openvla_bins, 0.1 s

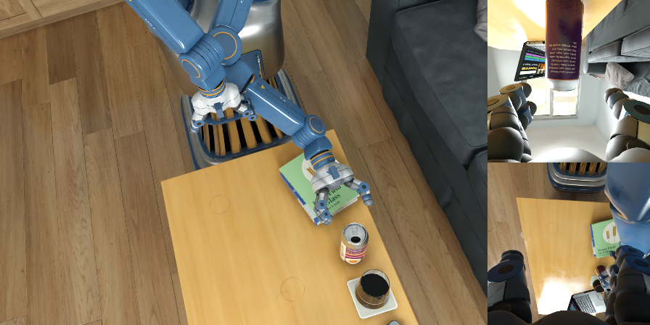R -51 -106 1148, 15 48 87, 96 -29 0, 115, tips 0 -72 116, 15 70 117, -15 70 117. L 254 111 1201, 40 88 -26, 92 -37 17, 93, tips 0 58 116, 15 -57 117, -15 -57 117. Camera 1280, -15 -48 -87

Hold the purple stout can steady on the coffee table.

128 128 128 128 128 128 255 128 128 128 128 128 128 128 128 128 127 131 129 127 136 128 207 128 128 128 128 128 128 128 128 128
